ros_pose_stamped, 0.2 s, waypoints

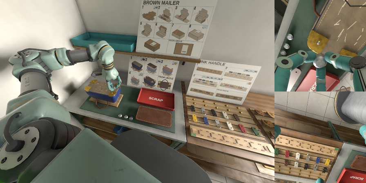R 330 -348 1117, 0 0 -100, 0 100 0, 142, tips 0 -82 147, 71 41 147, -71 41 147. L 396 401 990, 0 0 -100, 26 97 0, 18, tips 0 17 146, 14 -9 146, -16 -8 145. Base. Camera 94 41 1412, 59 35 -72, 50 -86 0
right_pose: {position: {x: 0.3298, y: -0.3477, z: 1.1172}, orientation: {x: 0.000, y: 1.000, z: 0.000, w: 0.001}}
right_gripper: {position: 0.1421}
right_thumb: {thumb_x: 0.0000, thumb_y: -0.0818, thumb_z: 0.1467}
right_index: {index_x: 0.0707, index_y: 0.0408, index_z: 0.1467}
right_middle: {middle_x: -0.0707, middle_y: 0.0408, middle_z: 0.1467}
left_pose: {position: {x: 0.3955, y: 0.4015, z: 0.9899}, orientation: {x: 0.132, y: 0.991, z: 0.002, w: 0.000}}
left_gripper: {position: 0.0184}
left_thumb: {thumb_x: 0.0000, thumb_y: 0.0169, thumb_z: 0.1461}
left_index: {index_x: 0.0144, index_y: -0.0089, index_z: 0.1460}
left_middle: {middle_x: -0.0161, middle_y: -0.0075, middle_z: 0.1454}
base: {forward: 0.0000, left: 0.0000, turn_left: 0.000}

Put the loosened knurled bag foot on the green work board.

right_pose: {position: {x: 0.3299, y: -0.3477, z: 1.1171}, orientation: {x: 0.000, y: 1.000, z: -0.001, w: 0.001}}
left_pose: {position: {x: 0.3635, y: 0.3847, z: 0.9897}, orientation: {x: 0.459, y: 0.888, z: -0.001, w: -0.003}}
left_gripper: {position: 0.0034}
left_thumb: {thumb_x: 0.0000, thumb_y: 0.0044, thumb_z: 0.1403}
left_index: {index_x: -0.0014, index_y: 0.0013, index_z: 0.1370}
left_middle: {middle_x: -0.0010, middle_y: -0.0007, middle_z: 0.1374}
base: {forward: 0.0000, left: -0.0001, turn_left: 0.000}
